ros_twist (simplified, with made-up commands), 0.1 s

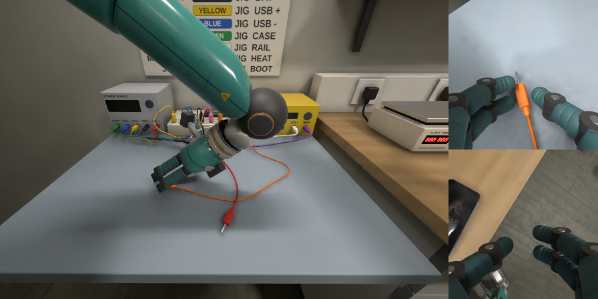R 451 -420 233, 14 -31 -94, -51 -84 20, 19, tips 0 -19 146, 12 18 147, -12 17 147. L 408 258 22, -12 73 -67, 94 -14 -32, 16, tips 0 17 146, 12 -16 147, -12 -16 147. Base. Head 24 31. Camera 190 37 268, 78 35 -52, 41 -91 0

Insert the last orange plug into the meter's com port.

right_twist: {linear: {x: 0.000, y: 0.000, z: 0.000}, angular: {x: 0.00, y: 0.00, z: 0.00}}
right_gripper: {position: 0.019}
right_thumb: {thumb_x: 0.000, thumb_y: 0.000, thumb_z: 0.000}
right_index: {index_x: 0.000, index_y: 0.000, index_z: 0.000}
right_middle: {middle_x: 0.000, middle_y: 0.000, middle_z: 0.000}
left_twist: {linear: {x: 0.001, y: -0.004, z: -0.006}, angular: {x: 0.00, y: 0.00, z: 0.00}}
left_gripper: {position: 0.006}
left_thumb: {thumb_x: 0.000, thumb_y: -0.016, thumb_z: 0.000}
left_index: {index_x: 0.000, index_y: 0.012, index_z: 0.000}
left_middle: {middle_x: 0.000, middle_y: 0.012, middle_z: 0.001}
cmd_vel: {linear: {x: 0.000, y: 0.000}, angular: {z: 0.00}}
head: {pan: 0.00, tilt: 0.00}
